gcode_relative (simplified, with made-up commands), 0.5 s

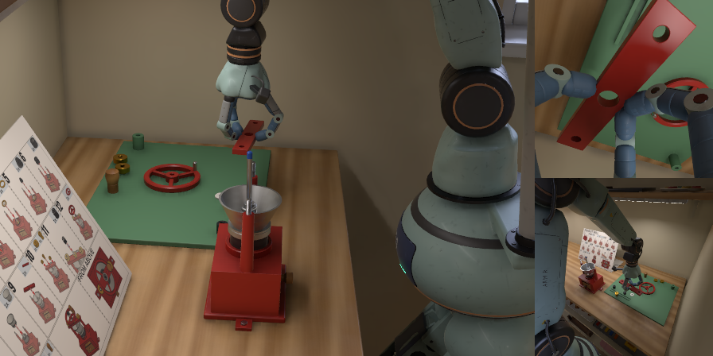R 369 -54 128, 0 -1 -100, 100 -8 0, 19, tips 0 -32 133, 3 7 132, -10 7 130. Base. Camera 312 1267 692, 0 -90 -44, -100 -3 4

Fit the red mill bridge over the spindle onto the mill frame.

G91 G1 X-5.0 Y96.6 Z58.7 A0.0 B0.3 C1.4 S4.0
